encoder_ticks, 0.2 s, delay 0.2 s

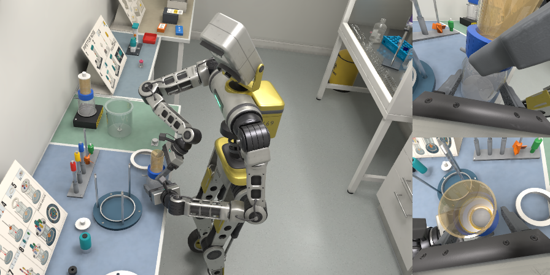R joints 68 8 -107 122 -154 103 115, 329 15 917, 62 1 -79, 2 -100 0, 85. L joints -12 15 -16 103 -102 59 -80, 329 19 836, 22 -91 -36, -97 -24 0, 79. Torso joints 478. Base. Camera 554 1146 2048, -27 -73 -63, -96 25 12
2817,2142,825,3440,297,3223,3355,85,1916,2224,1863,3218,887,2717,1139,79,478,0,0,2048

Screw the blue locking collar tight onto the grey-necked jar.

2923,2223,737,3514,266,3008,3234,85,1917,2225,1862,3222,879,2717,1148,71,477,0,0,2048
